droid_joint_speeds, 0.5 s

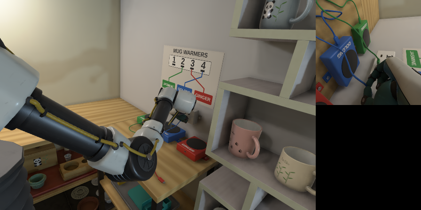R joints 33 34 78 44 -54 -74, 640 -487 117, 53 -46 -71, 66 75 1, 0, tips 18 38 107, 19 51 108, 7 44 64, -10 41 57, -22 41 52. Torso joints 297. Base. Camera -142 -464 472, 93 12 -35, 16 -98 8

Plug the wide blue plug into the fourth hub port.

[0.03, 0.00, -0.07, 0.03, 0.02, -0.05, 1.00, 0.000, 0.000, 0.000, 0.000, 0.000, 0.000, 0.000, 0.002, -0.003, -0.001, 0.002, -0.002, -0.001, 0.002, -0.001, 0.000, 0.000, 0.000, 0.000]
